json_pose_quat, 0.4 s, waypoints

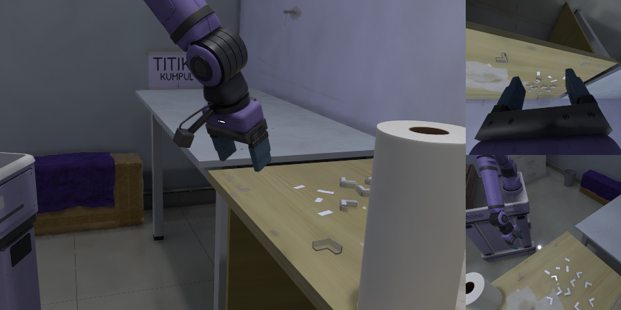R 220 -744 1009, 32 -22 -92, 59 81 1, 72. Camera -603 -818 1243, 96 11 -27, 12 -99 3
{"arm": {"position": [0.220, -0.744, 1.009], "rotation": [0.192, 0.302, 0.932, -0.057], "gripper": 0.072}}

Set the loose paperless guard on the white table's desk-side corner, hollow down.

{"arm": {"position": [0.191, -0.874, 0.924], "rotation": [0.284, 0.458, 0.828, -0.153]}}
